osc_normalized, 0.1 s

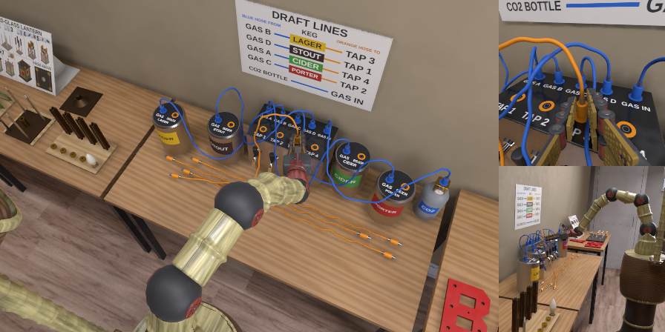R 836 -37 1011, 90 31 -30, 34 -94 5, 17. Base. Camera -8 -294 2242, 46 26 -85, 41 -91 -6

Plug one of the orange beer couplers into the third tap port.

[0.002, 0.001, -0.002, 0.000, 0.000, 0.000, 0.58, 0.000, 0.000, 0.000]
